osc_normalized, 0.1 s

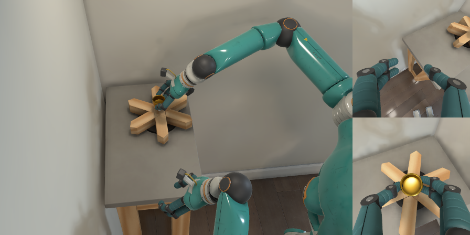R 680 -256 100, 61 2 -79, 3 -100 0, 35, tips 0 -27 145, 12 26 146, -12 25 146. L 541 111 150, 66 -16 -74, -25 -97 0, 54, tips 0 36 145, 12 -35 147, -12 -35 147. Base. Camera 417 574 1047, 15 -62 -77, -97 -24 0

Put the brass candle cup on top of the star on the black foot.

[0.003, 0.000, -0.009, -0.002, 0.007, 0.000, 0.67, 0.000, 0.000, 0.000, 0.000, 0.000, 0.000, 0.000, 0.000, 0.000, 0.000, 0.000, 0.000, 0.000, 0.000, 0.000, 0.13, 0.000, 0.000, 0.000, 0.000, 0.000, 0.000, 0.000, 0.000, 0.000, 0.000, 0.000, 0.000]
